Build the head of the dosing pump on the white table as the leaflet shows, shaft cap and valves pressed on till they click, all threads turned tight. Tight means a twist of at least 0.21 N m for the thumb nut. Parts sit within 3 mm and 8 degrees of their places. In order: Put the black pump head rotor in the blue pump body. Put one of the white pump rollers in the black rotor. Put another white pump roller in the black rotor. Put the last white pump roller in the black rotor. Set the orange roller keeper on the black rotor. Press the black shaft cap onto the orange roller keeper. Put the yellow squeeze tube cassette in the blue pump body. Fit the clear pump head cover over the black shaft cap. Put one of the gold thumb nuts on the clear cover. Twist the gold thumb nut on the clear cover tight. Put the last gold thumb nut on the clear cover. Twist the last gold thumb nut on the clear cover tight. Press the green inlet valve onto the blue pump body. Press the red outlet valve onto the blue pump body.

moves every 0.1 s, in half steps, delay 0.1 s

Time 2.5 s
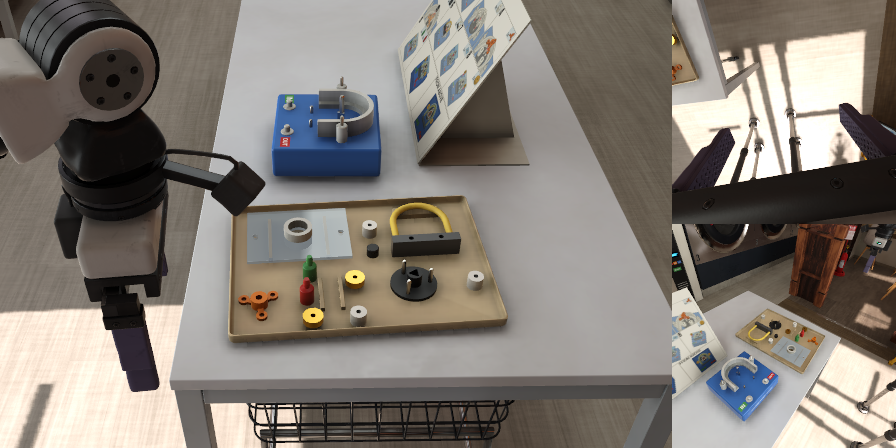C541 R463617344500600499512499401110e387580301

hold
B504503502
B513511508
B525521516
B534530522
B539534525
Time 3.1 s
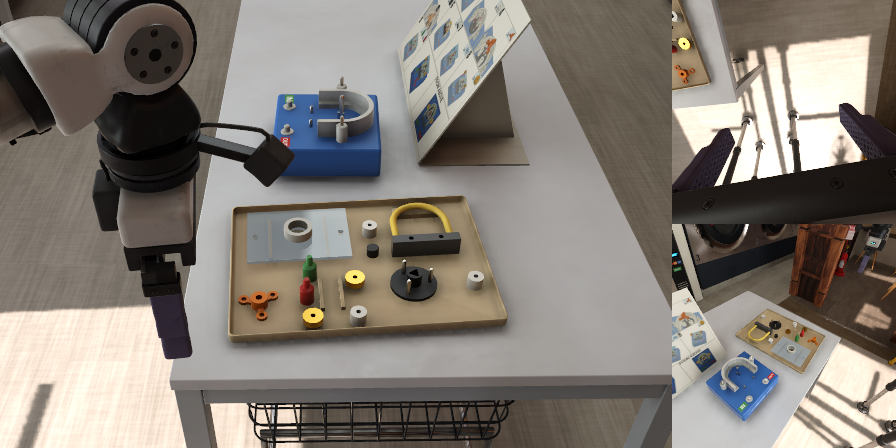C541 R470617355500600499515499401110e393580307

B539533525
B533528521
B522519515
B509508506
hold
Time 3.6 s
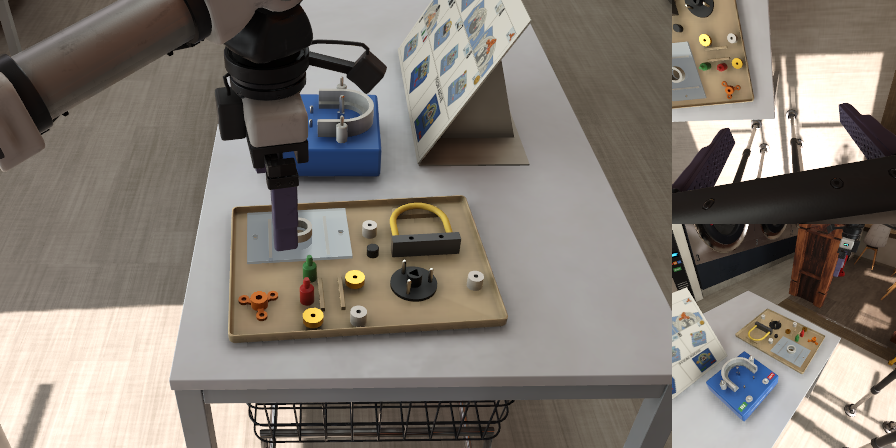C541 R486618384500600499523499403110e413580332

hold
hold
hold
hold
hold
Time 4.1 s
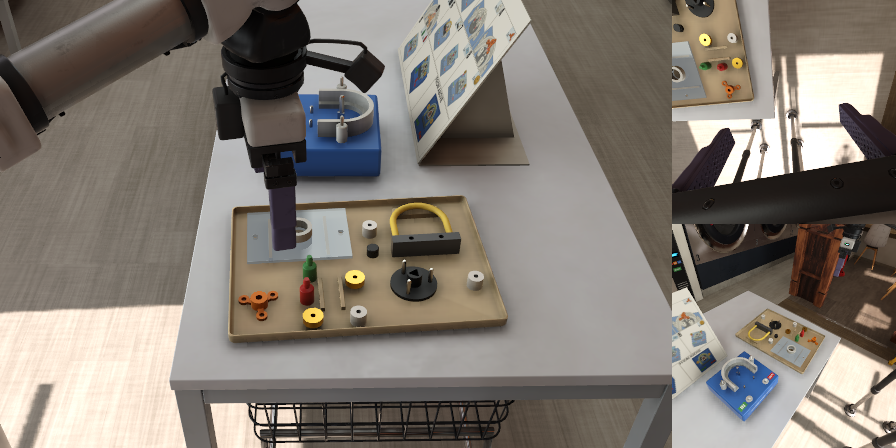C541 R485617383500600499522499403110e413580332

R513516516500508500460
R528534533500516500460
R545552549500518500460
R553562558500520500460
R558568565500520500463
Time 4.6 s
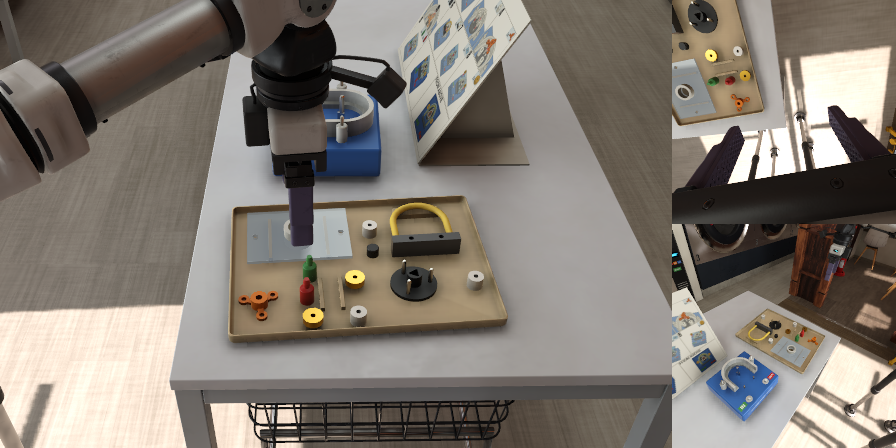C541 R492625390500600499512499401082e420581334

R557568566500520500500
R557568566501520498500
R557568566501520498500
R558570568500518500500
R560568566500518500500
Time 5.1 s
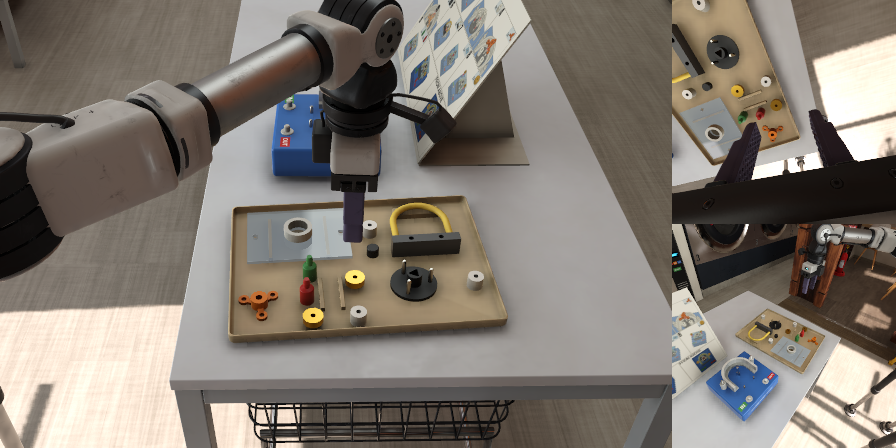C541 R507643407500600499494499400052e439587344

R558570565501520498500
R557570564501520498500
R557572564500520500500
R553574561500520500500
R545574552501518498500
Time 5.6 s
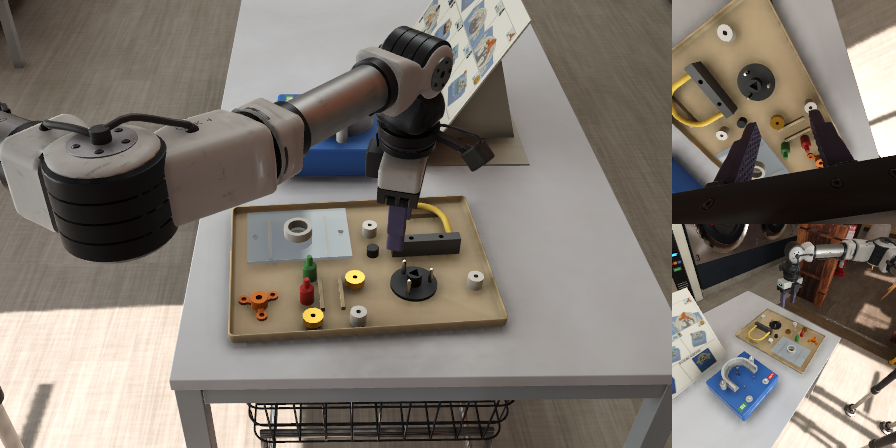C541 R522661424499600500476499403052e457596359

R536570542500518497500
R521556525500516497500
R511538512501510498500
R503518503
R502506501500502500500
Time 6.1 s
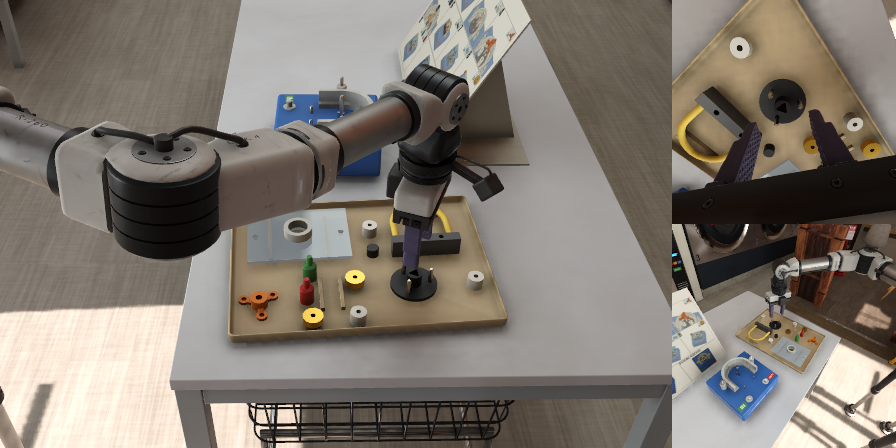C541 R528675431500600500464500407052e464604369

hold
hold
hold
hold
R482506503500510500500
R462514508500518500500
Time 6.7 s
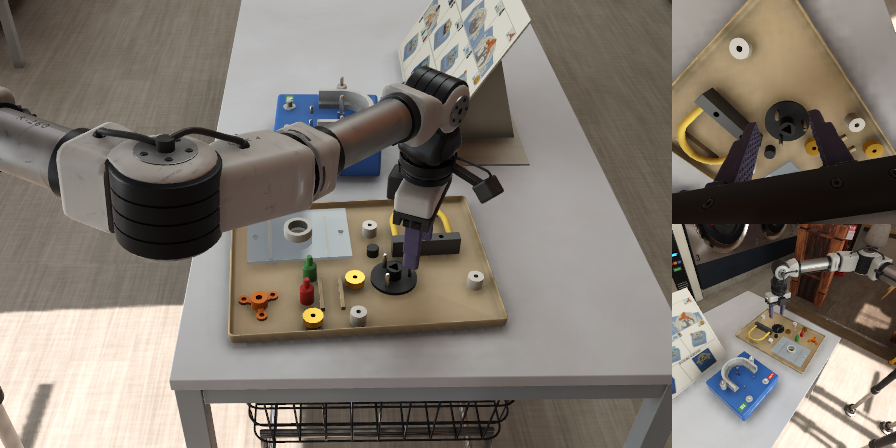C541 R528676431500600500464500407052e464605369

R458516510500518500500
R468512508500514500500
R482506503
hold
hold
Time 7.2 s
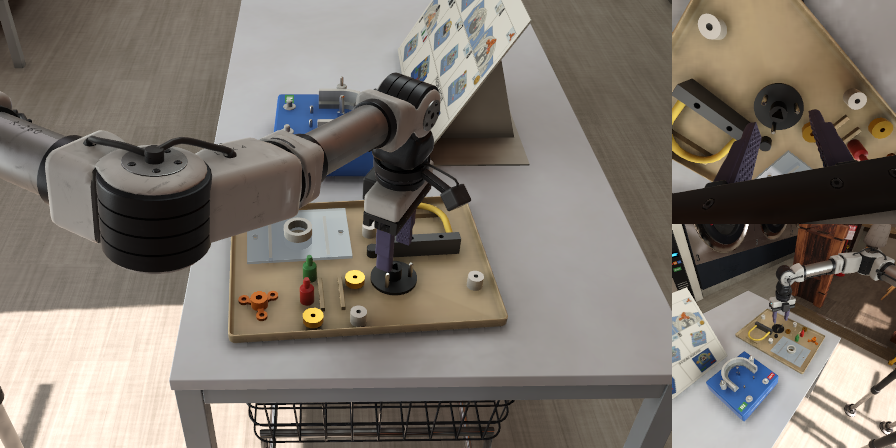C541 R520679433500600500452500412052e462605366

hold
R502518501
R502534501
R500542500
R498538499
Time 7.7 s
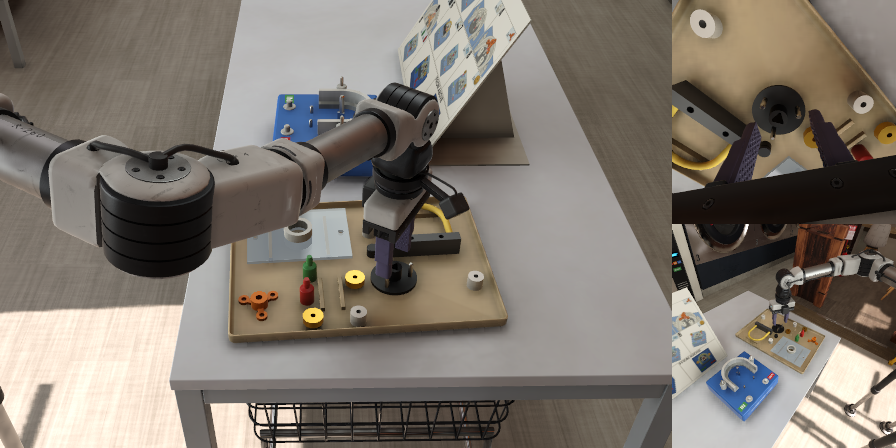C541 R521683433500600500452500412052e462607366

R497530500
R500520500
R500512500
R500504500500502500500
hold
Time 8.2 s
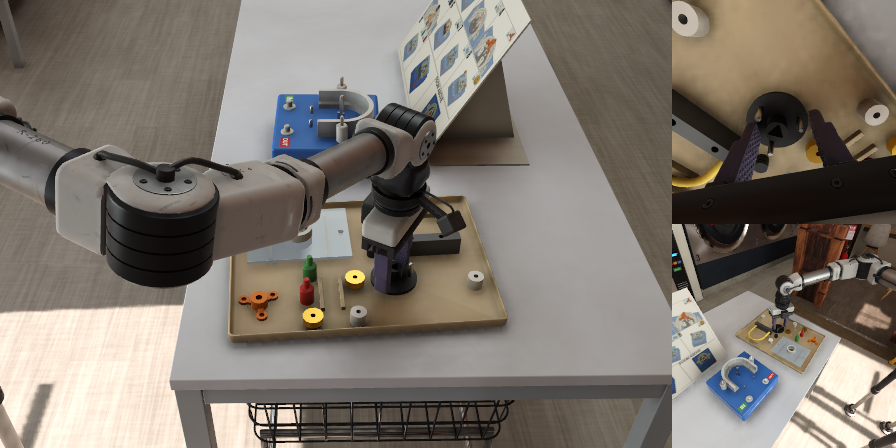C541 R520689433500600500452500412052e462610367

R500500500500500500460
R500500500500500500460
R500500500500500500460
hold
R500500500500500500460
hold
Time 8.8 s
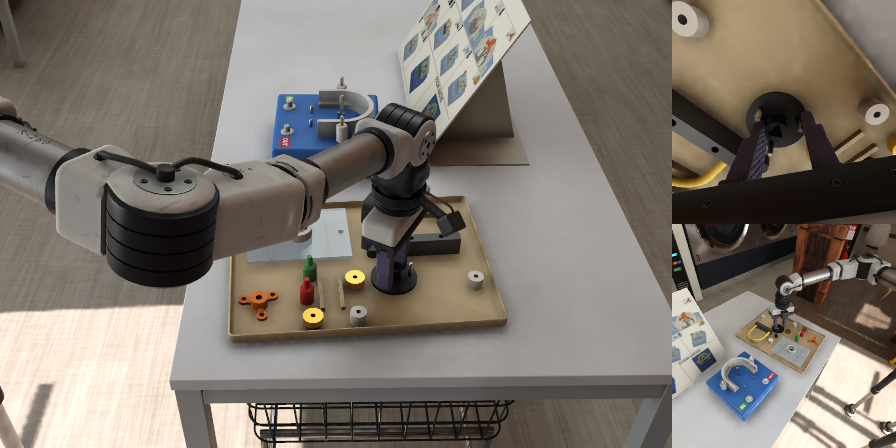C541 R520689433500600500452500412036e463610367

hold
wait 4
R500480500
R500456500
R499424504
R497406513
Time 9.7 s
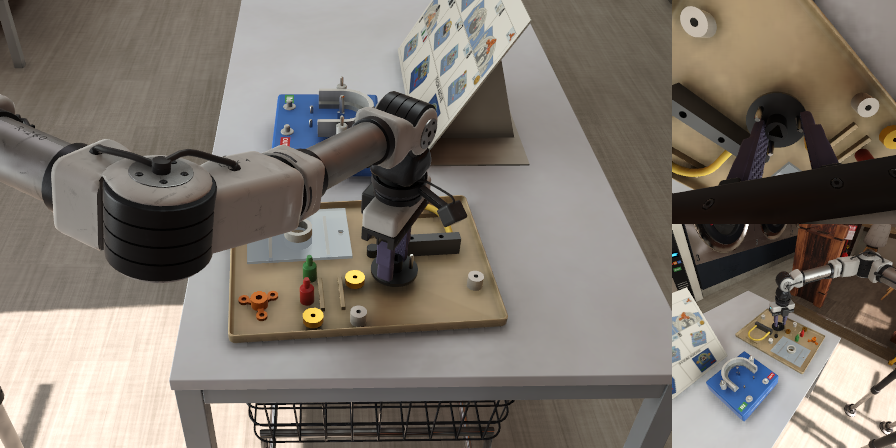C541 R520683433500600500452500412035e462608366

R494402533
R489410555
R484430577
R480452592
R480472602
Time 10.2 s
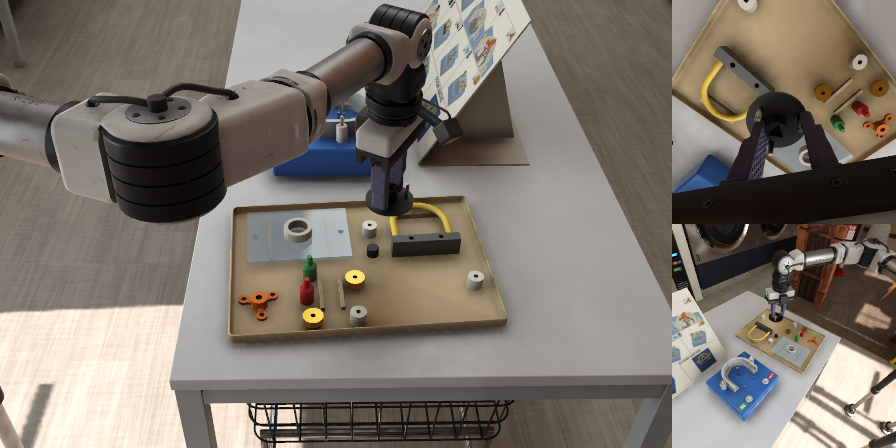C541 R517661446500600500452500412035e465596371

R479484606
R477492608
R477494608500502500500
R477496608
R476496606
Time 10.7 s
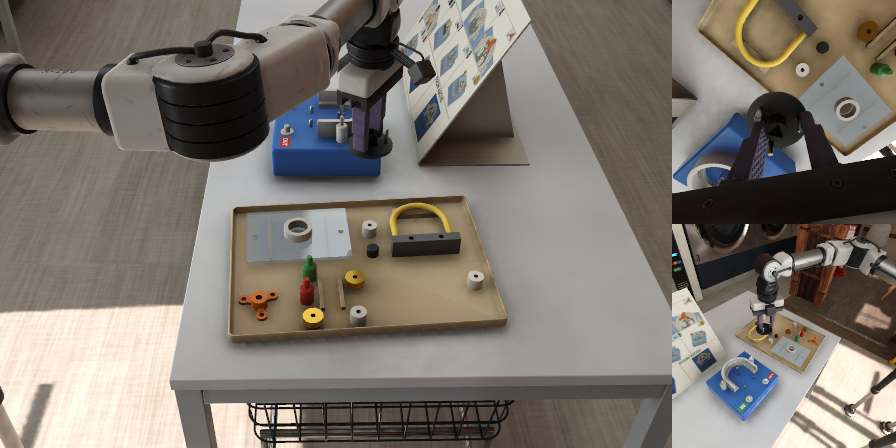C541 R511658474500600500451500413035e472594391

R476496606
R477494608
R477494608
R476496606
R479502599
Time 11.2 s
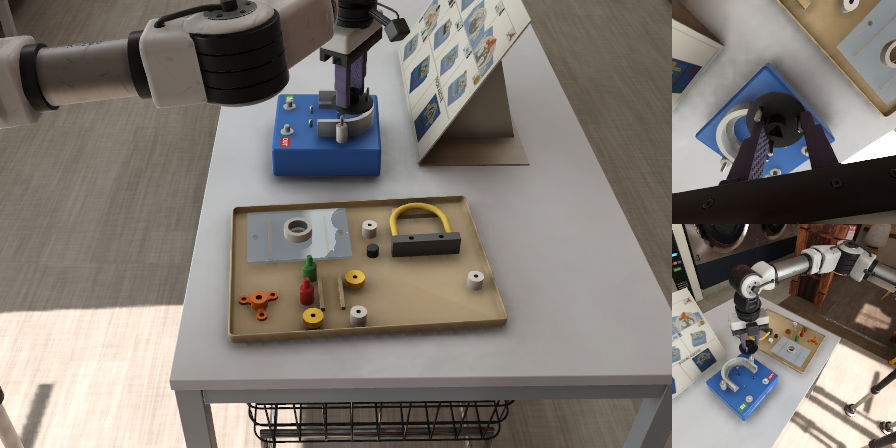C541 R505656502500600500451500413035e475594415

R482508586
R487518554
R494522523
R500516503
hold
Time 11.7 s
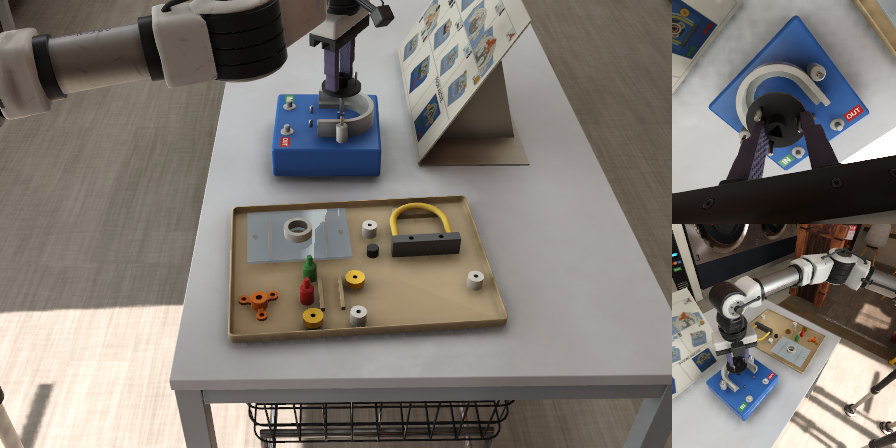C541 R502660517500600500451500413035e474597431

hold
R500500500
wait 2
R500510500500502500500
R501522498500504500500
R501530498499504502500
R500530500
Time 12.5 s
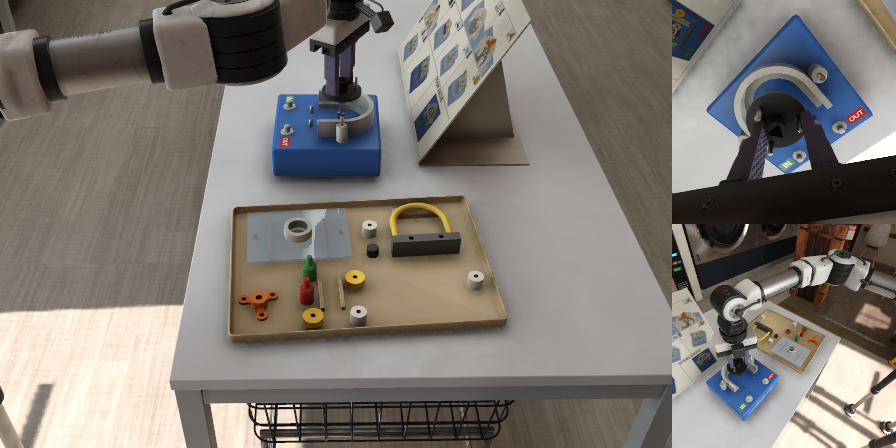C541 R502662517500600500450500413035e474598431

R499534502
R499540502
R500538500
R500528500501500498500
R500518500
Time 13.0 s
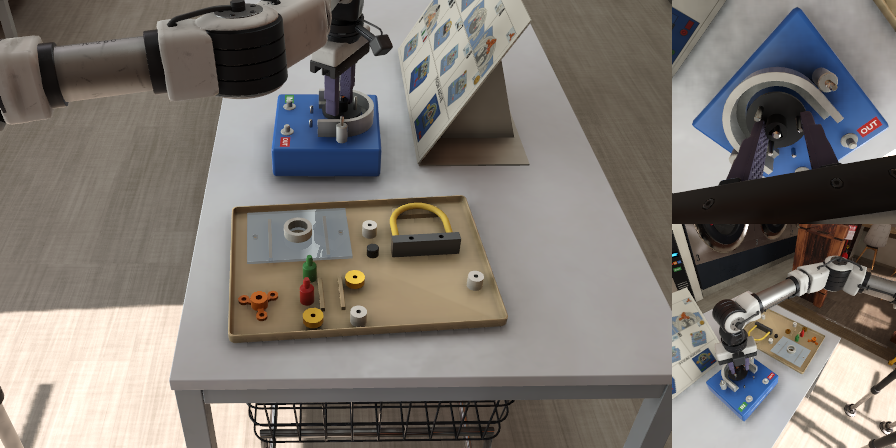C541 R502671517499600500449499414035e474603432

R500516500
hold
R500504500
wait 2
R500502500499500502510
hold
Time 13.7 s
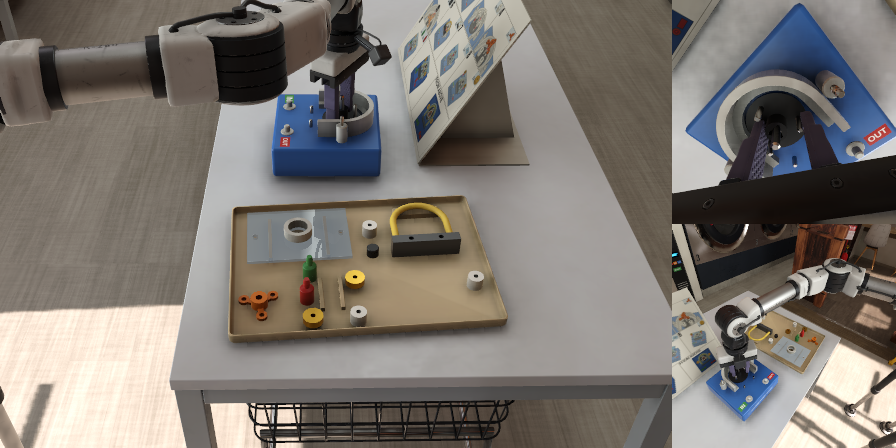C541 R502675517500600500449500414036e474605432

hold
R500502500500500500500
hold
hold
hold
hold
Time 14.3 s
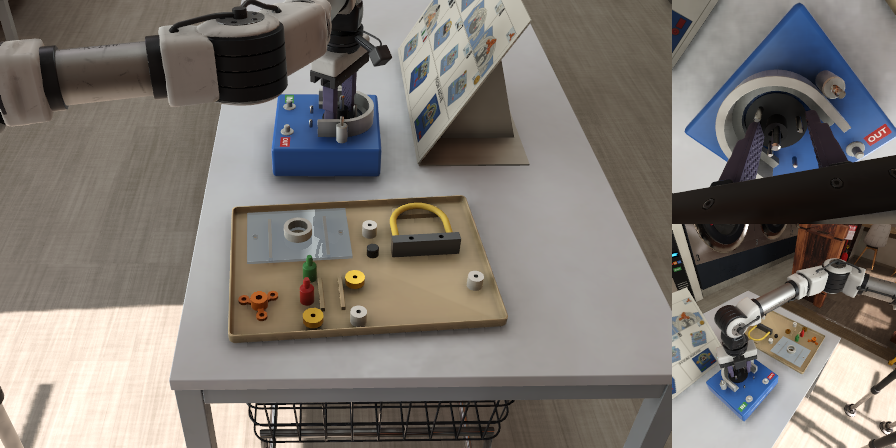C541 R502675517500600500449500414046e474605432

R500482500
R501460496
R501442480
R503438458500500500492
R505460430500498500500
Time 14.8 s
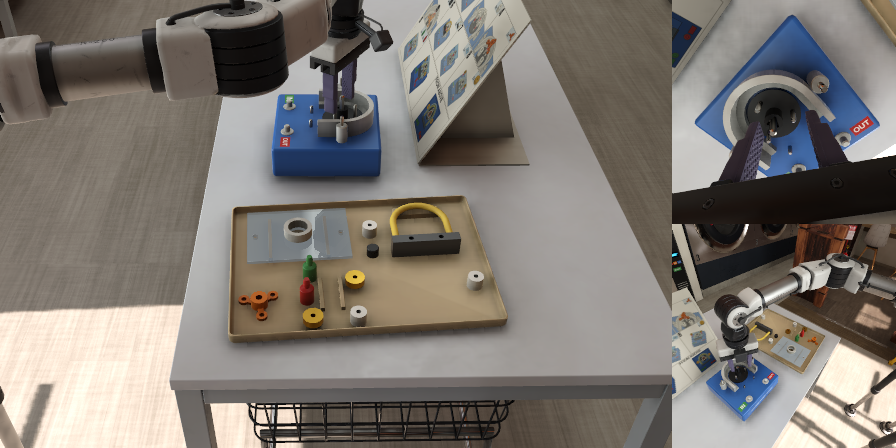C541 R502666514500600500449500414046e475601430

R507488408
R508512398
R507520395500498500500
R506524397
R508524398499498502500e487516407
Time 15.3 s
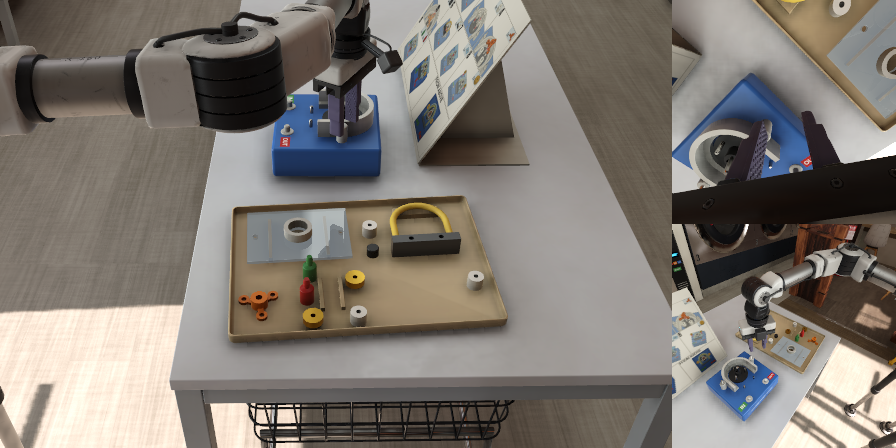C541 R504666490501600500451501413038e475598407

R506528400499496502500e484520412
R507534403e480516417
R505540417500498500500e480512432
R504546434
R503540458500498500500
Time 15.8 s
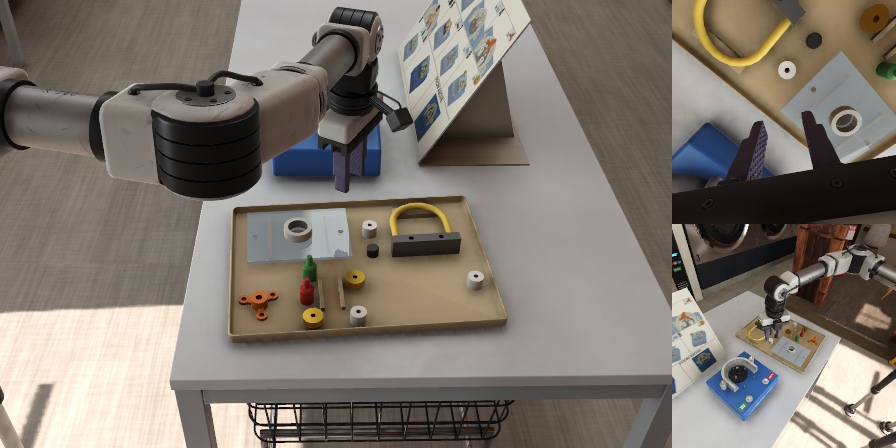C541 R506674466500600500453500412038e471601385

R501530480
R499516494
hold
hold
hold
R519496495500472500500
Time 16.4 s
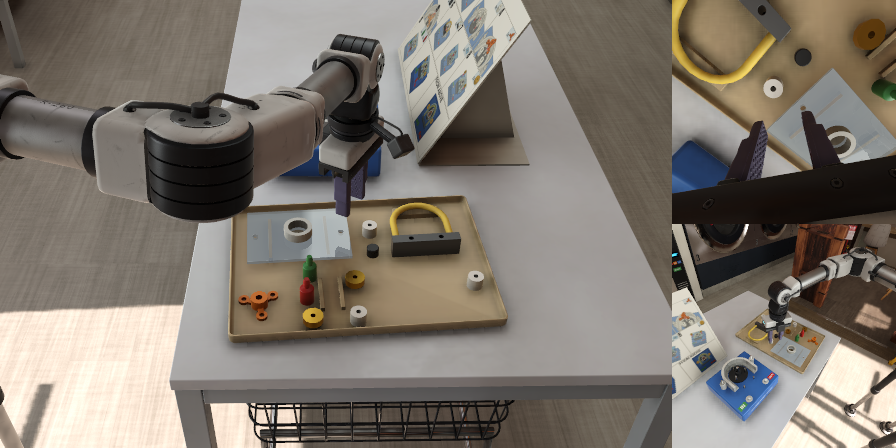C541 R506680462500600500453500412038e470604381

R537494489500448500500
R538498487500448500500
R526504490500464500500
R514506496500482500500
R504502498500494500500
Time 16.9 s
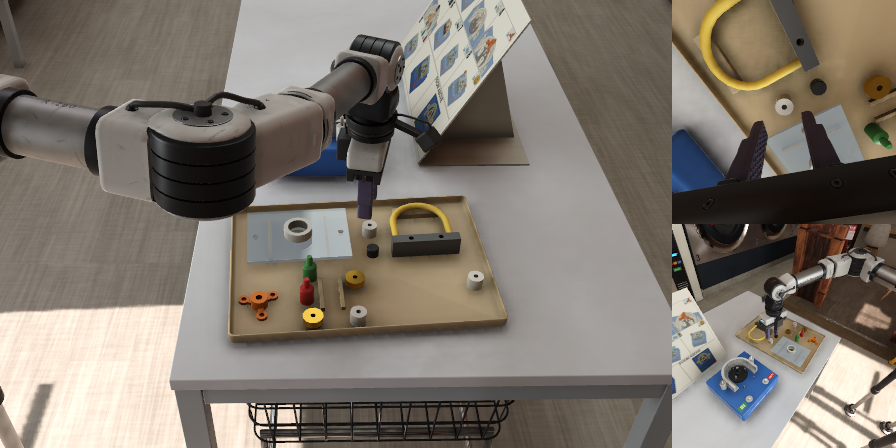C541 R513679460500600500484500401038e470605382

hold
hold
hold
R499508486
R499516473
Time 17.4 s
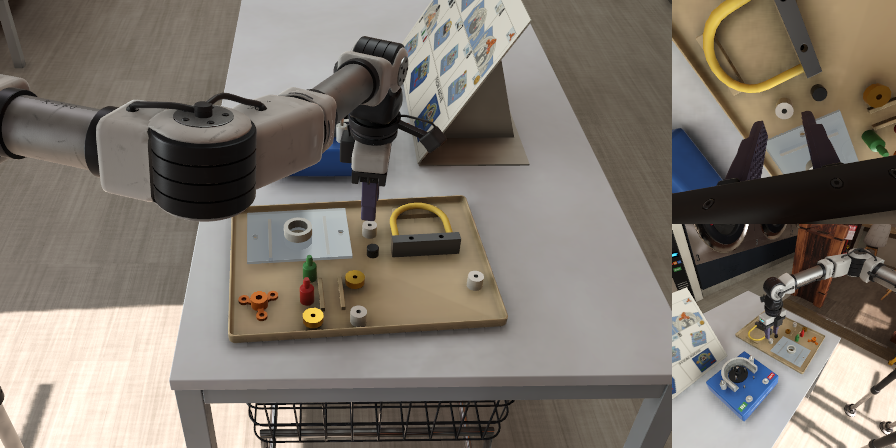C541 R513680459500600500486500401038e470605382

R497522469
R498524478
R497526487
R498524496
R500518500
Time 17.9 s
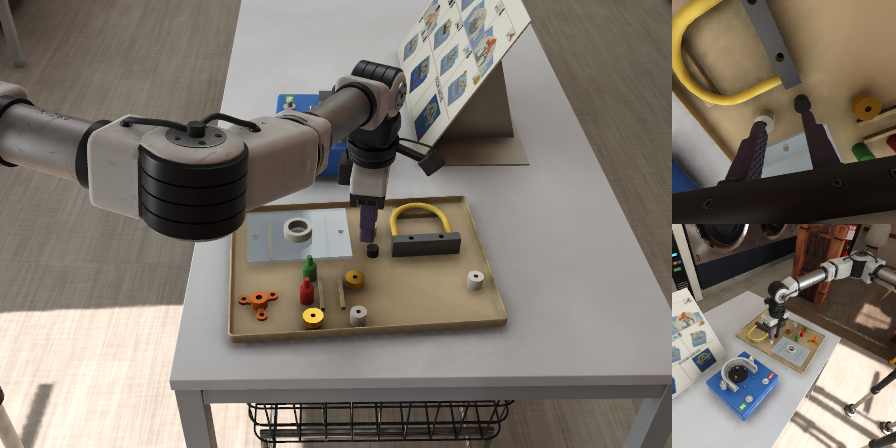C541 R513686454500600500486500401038e468607378

R500512500
R500508500
hold
R495506503
R489506507
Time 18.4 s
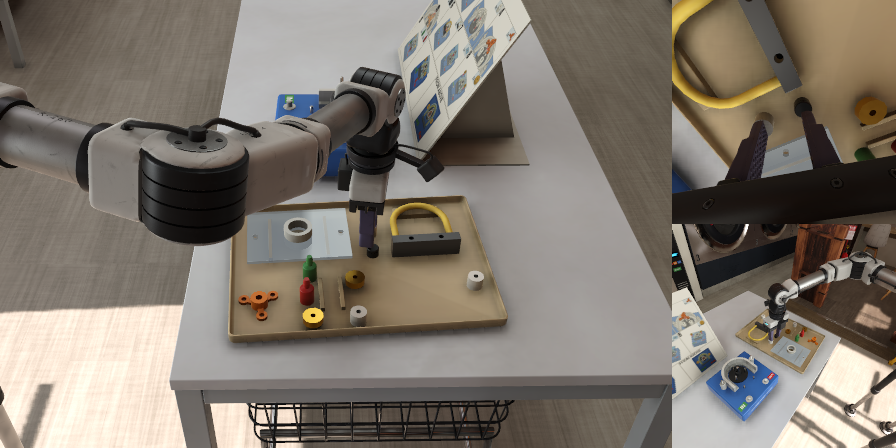C541 R513687454500600500486500401037e468608378

R485506509
R485506509
R484506510
R484506510
hold
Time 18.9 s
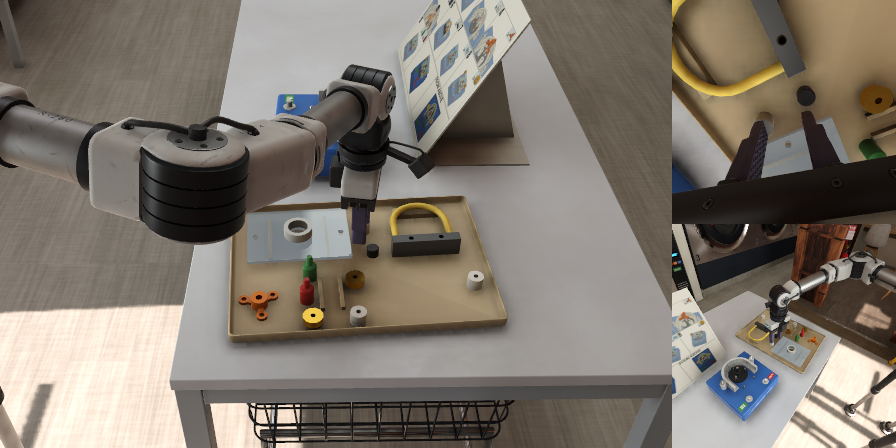C541 R510687456501600500486500401037e468608378

R495504503
R497496500
R499486504
R505482522
R507484539
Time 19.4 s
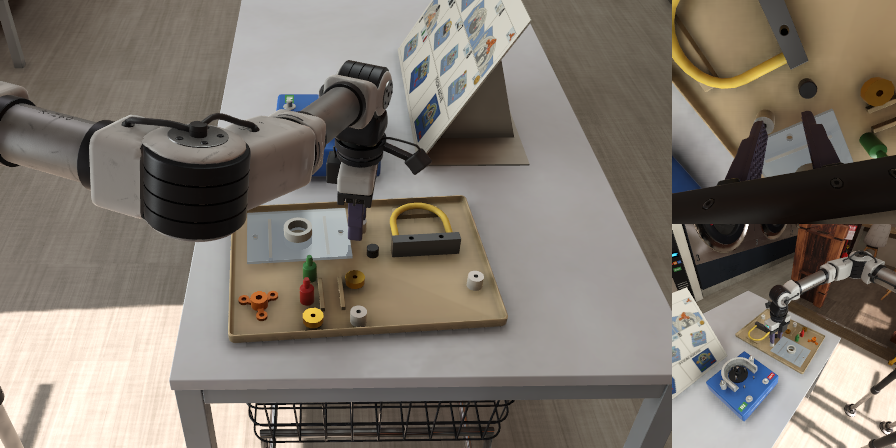C541 R509686457500600500486500401038e469607378

R505492532
hold
hold
hold
hold
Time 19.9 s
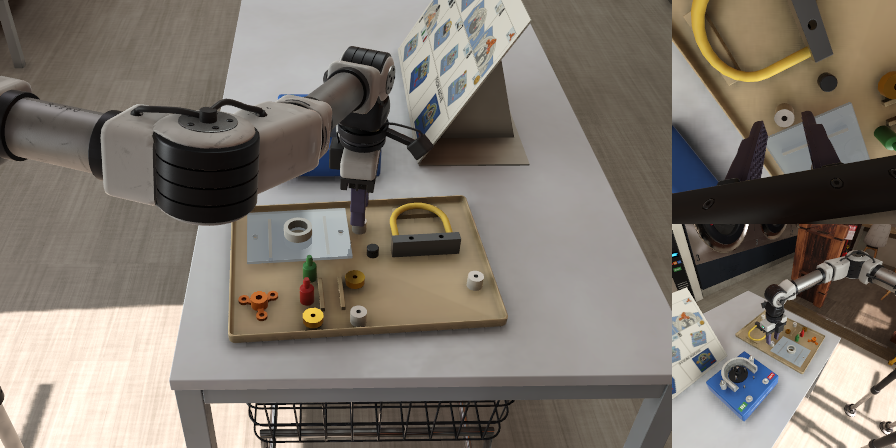C541 R510684462500600500486500401038e470607383

R500514500
R500528500
R500530500
R500522500
R500510500
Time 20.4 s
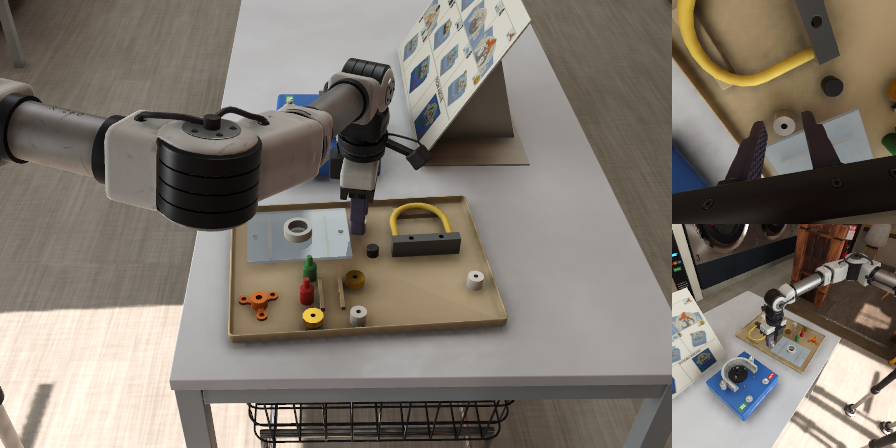C541 R510689462500600500486500401038e471609383

R500504500
hold
R500500500500500500463
hold
hold
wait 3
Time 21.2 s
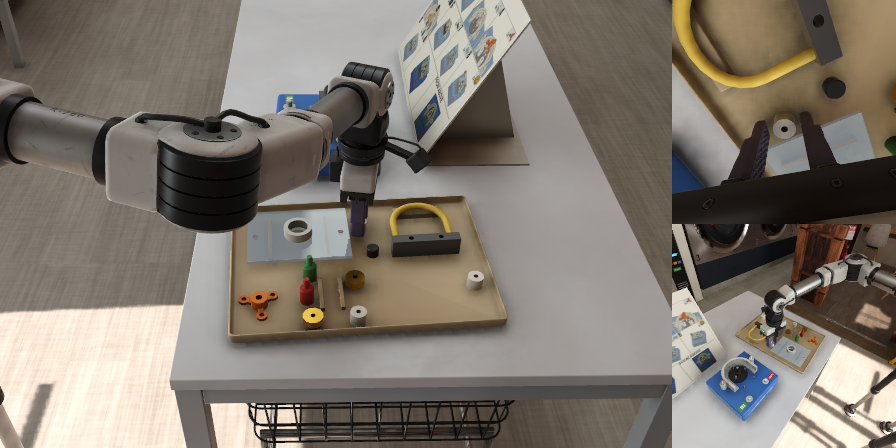C541 R510690462500600500486500401026e471610384

hold
hold
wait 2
R500480500
R500458500
R502428504500498500500
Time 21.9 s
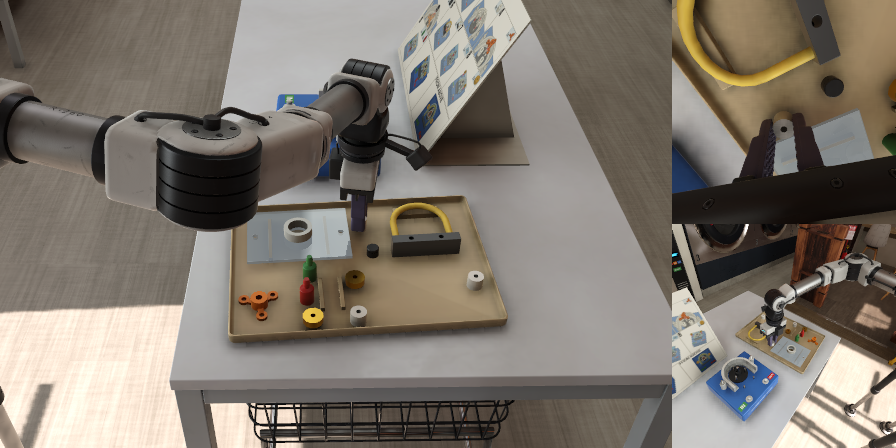C541 R510687462500600500486500401020e471609383

R500410513
R500404531500496500500
R500412551500496500500
R499430574500494500500
R500450590500494500500
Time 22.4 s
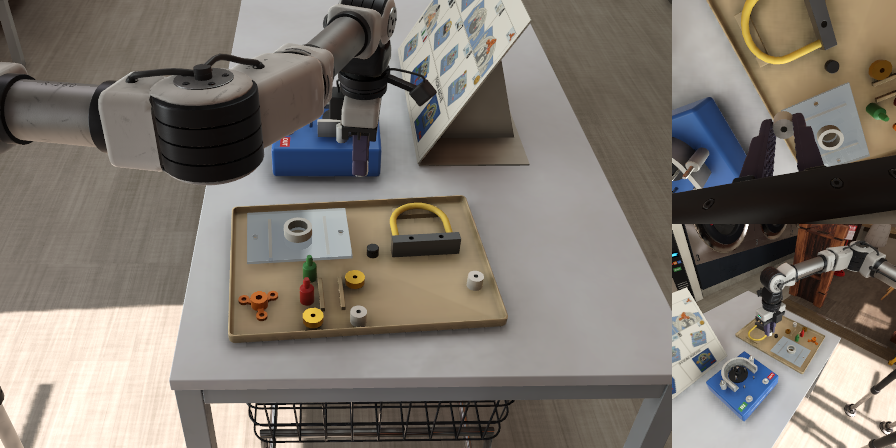C541 R510665470500600500489500401020e471598387

R499470600498494499500
R498484604498494499500
R499492607
R499494607500496500500
R499496607500494500500
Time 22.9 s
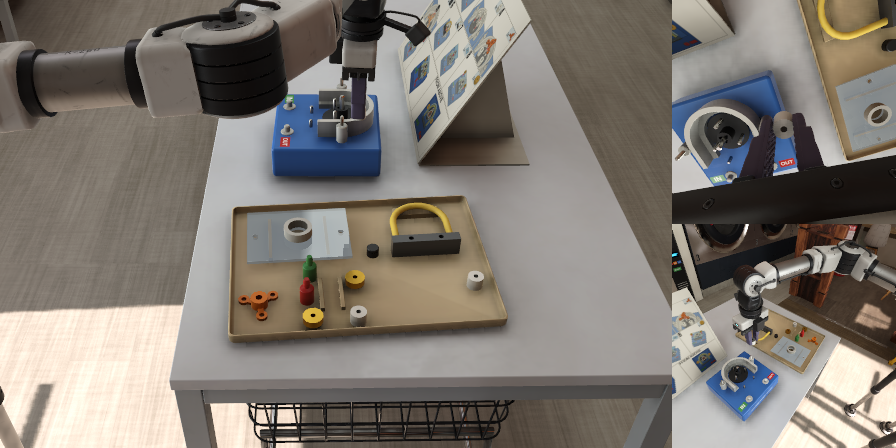C541 R509659496500600499494499400020e475595410

R500500602501494498500
R499518587501494498500
R501538562501494498500
R501542534
R501534511501498498500
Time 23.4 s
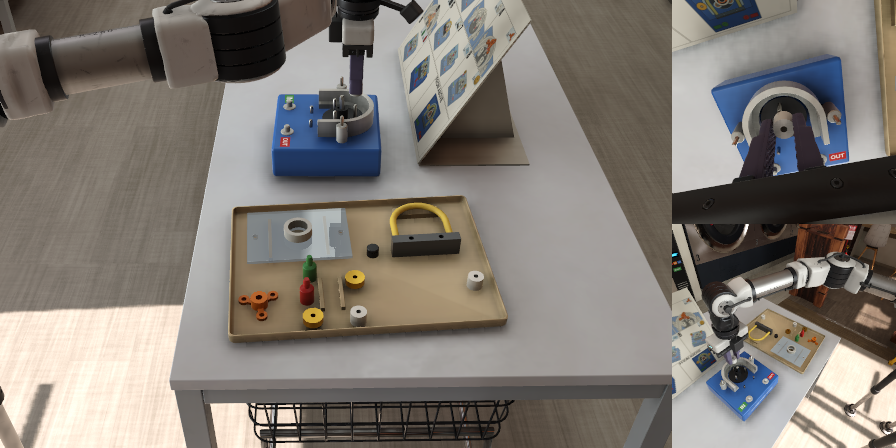C541 R509663518500600500499500400020e473599434

R500516500
hold
hold
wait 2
R501508498
R501516498
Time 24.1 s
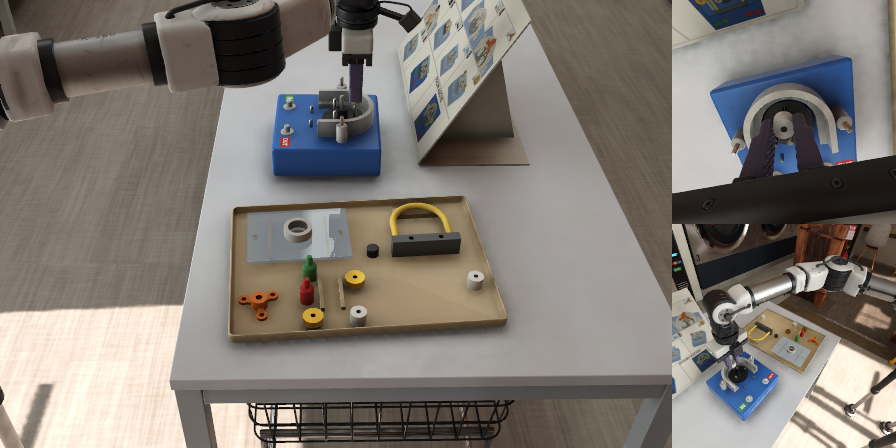C541 R509666519501600500500500400020e473601436

R500522500
R500520500
R500522500
R500526500
R499522502
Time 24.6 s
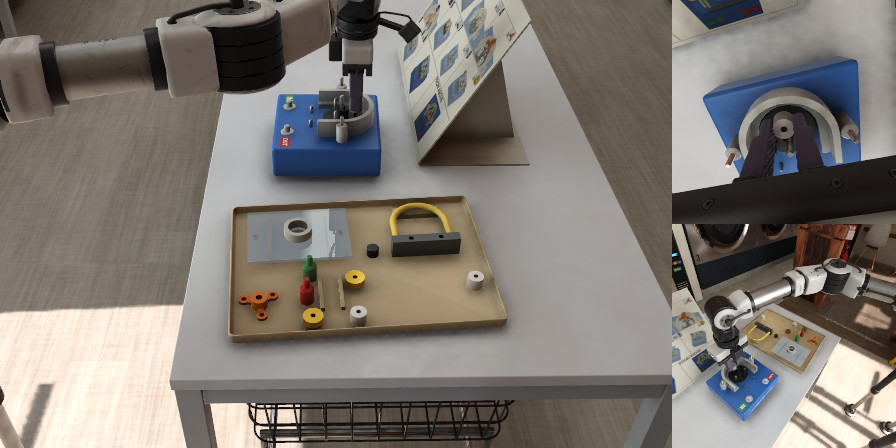C541 R509671518501600500500500400020e473604436

R497516500
hold
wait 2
R501502498500500500511
hold
hold
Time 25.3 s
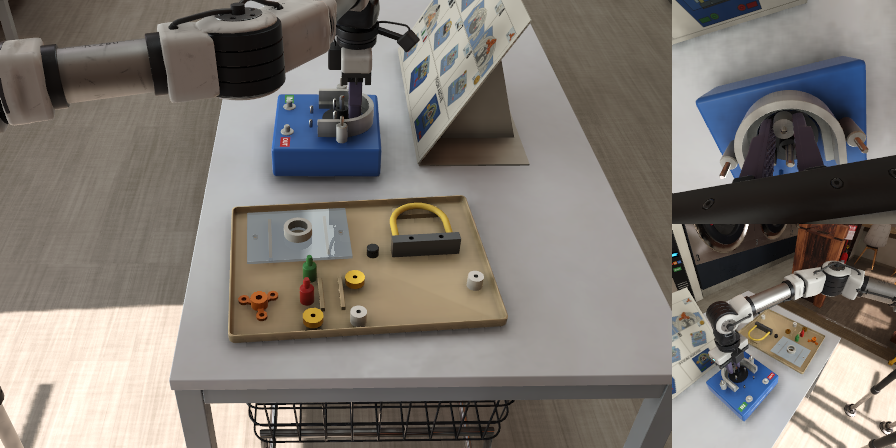C541 R509674518501600500500500400020e473605436

hold
R500502500
hold
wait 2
R502478501
R503454497
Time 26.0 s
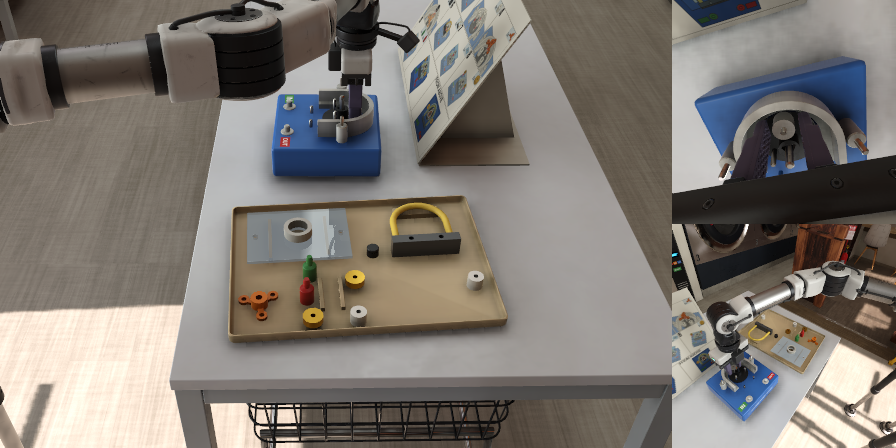C541 R509675518501600500500500400031e473606436

R511436473
R522440444500504500507
R535462415499508502500
R539490401499510502500
R543508393500510500500
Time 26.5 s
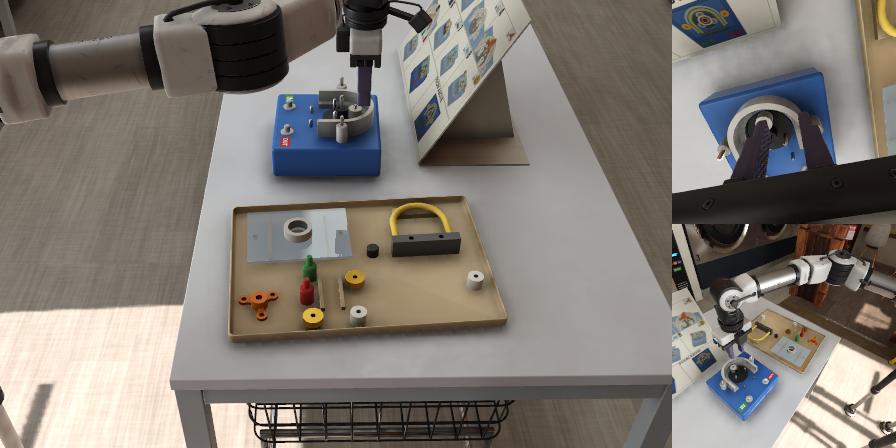C541 R513662508501600500497500400035e475599426

R544514391500510500500
R543516393500510500500
R543518393499510502500
R543518393499512502500
R544516391500512500500
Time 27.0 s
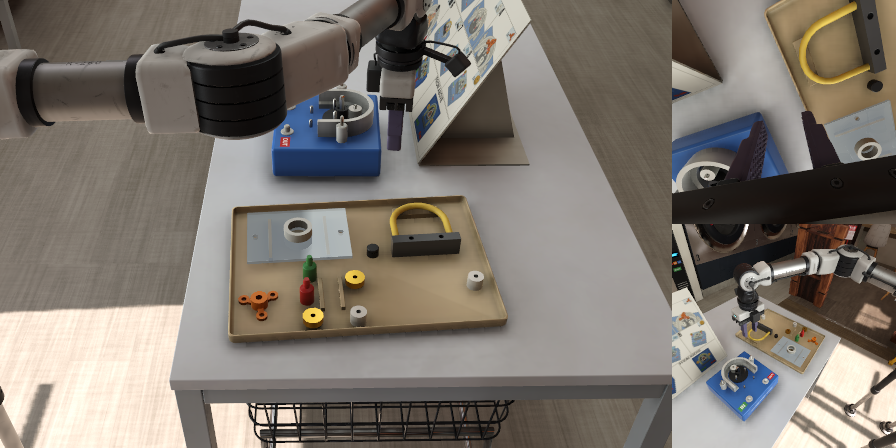C541 R524665480501600500488500401038e475599405

R543516393500512500500
R543518393500510500500
R544520394500510500500
R544524394500512500500
R538534405500512500500
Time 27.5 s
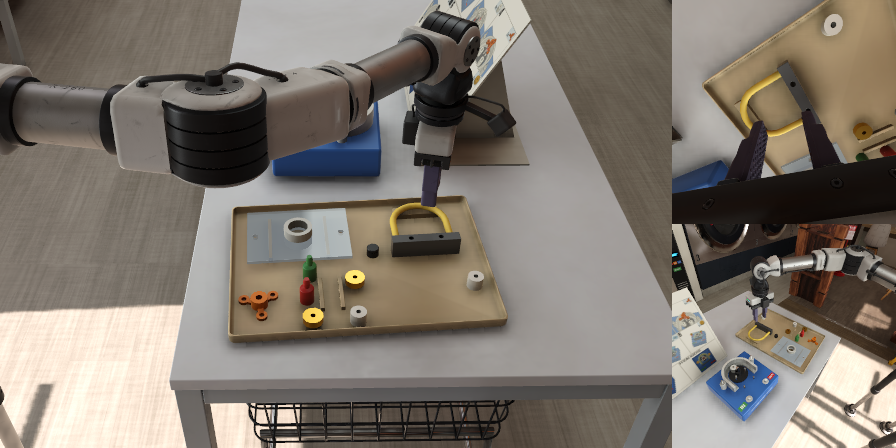C541 R536670453500600500478500402038e472602389

R531542420500510500500
R520540449500508500500
R510532475500506500500
R503518493
hold
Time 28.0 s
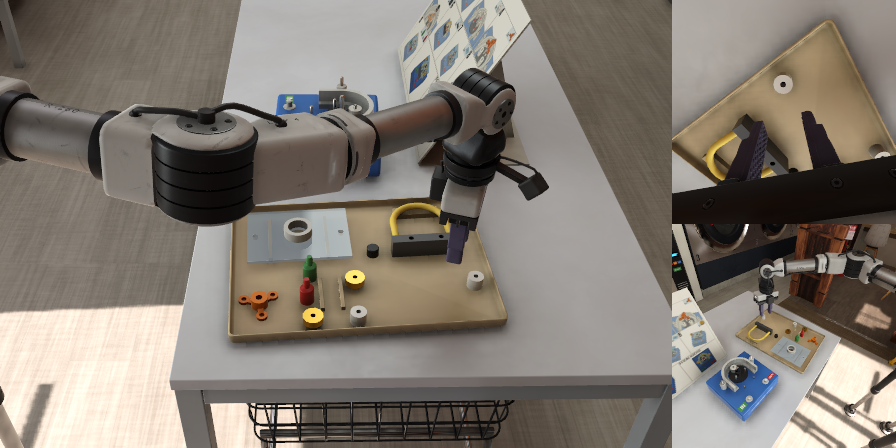C541 R542679435500600500470500405038e470607383

hold
hold
R516494493
R533490485
R534492484
